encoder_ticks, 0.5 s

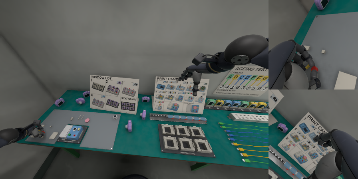R joints -4 119 20 126 95 -58 50, 451 -307 387, 0 0 -100, 100 0 0, 96, tips 15 -12 123, 21 106 124, 4 106 125, -13 107 122, -28 104 102. L joints 69 83 -106 86 47 -25 74, 478 583 32, 7 -10 -99, -83 -56 0, 2, tips 18 -34 106, 18 -58 108, 7 -44 63, -10 -42 57, -22 -42 51. Torso joints 741. Base. Camera 135 -9 657, 76 -8 -65, -11 -99 0
2004,3400,2275,3481,3123,1387,2614,96,15,-12,123,21,106,124,4,106,125,-13,107,122,-28,104,102,2828,2996,846,3028,2584,1764,2892,2,18,-34,106,18,-58,108,7,-44,63,-10,-42,57,-22,-42,51,741,0,0,2048

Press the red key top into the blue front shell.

2004,3400,2274,3481,3123,1388,2613,96,15,-12,123,21,106,124,4,106,125,-13,107,122,-28,104,102,2862,3041,879,3102,2618,1693,2845,0,19,-44,101,20,-48,103,7,-45,63,-10,-43,56,-22,-42,50,741,0,0,2048
